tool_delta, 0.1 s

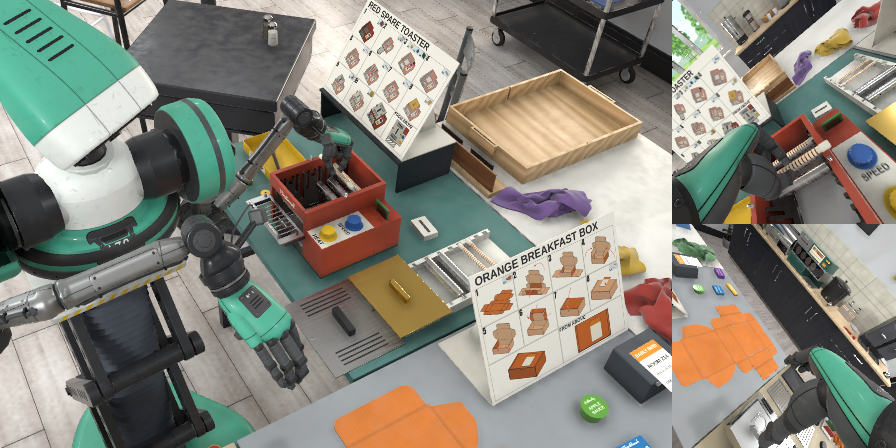R -61 890 670, 0 100 0, 82 0 -57, 96, tips 15 -12 123, 21 106 124, 4 106 125, -13 107 122, -28 104 102. L 51 1115 1401, 2 100 -2, -84 0 -54, 0, tips 15 -35 124, 16 -55 125, 7 -45 63, -10 -43 56, -22 -42 51. Base. Camera 1320, 3 68 73, 100 -4 0

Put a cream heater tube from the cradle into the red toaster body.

R500500500 L484540500499501501500t503488497i502511496m500500500r500500500l501501500 B500500500
